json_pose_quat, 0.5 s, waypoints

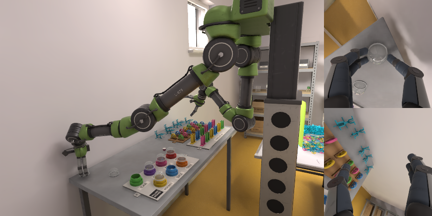R 516 -354 224, 86 -27 -43, 42 -12 90, 126, tips 0 -75 146, 12 74 147, -12 74 147. L 719 436 29, 0 0 -100, 80 -61 0, 40, tips 0 28 145, 12 -30 147, -12 -28 146. Base. Camera -166 953 532, 57 -80 -21, -82 -57 -6
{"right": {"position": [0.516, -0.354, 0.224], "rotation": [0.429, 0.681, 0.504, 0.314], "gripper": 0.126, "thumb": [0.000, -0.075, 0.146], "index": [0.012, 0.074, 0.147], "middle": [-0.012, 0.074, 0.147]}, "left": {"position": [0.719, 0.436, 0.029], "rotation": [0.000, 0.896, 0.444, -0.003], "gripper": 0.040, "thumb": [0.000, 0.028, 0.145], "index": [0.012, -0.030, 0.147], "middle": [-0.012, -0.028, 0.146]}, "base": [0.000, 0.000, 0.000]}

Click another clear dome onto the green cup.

{"right": {"rotation": [0.429, 0.681, 0.504, 0.315]}, "left": {"position": [0.657, 0.420, 0.093], "rotation": [0.000, 0.902, 0.432, -0.001], "gripper": 0.024, "thumb": [0.000, 0.018, 0.143], "index": [0.012, -0.020, 0.145], "middle": [-0.012, -0.019, 0.144]}}
